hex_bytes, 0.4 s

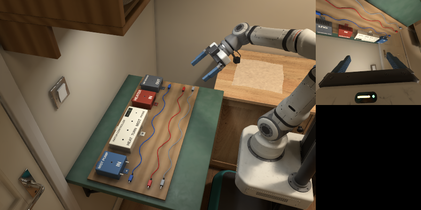R 156 703 919, -76 59 -26, 30 -4 -95, 110. Camera 990, -2 70 71, 100 3 0

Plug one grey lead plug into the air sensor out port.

9667F1909800800800000
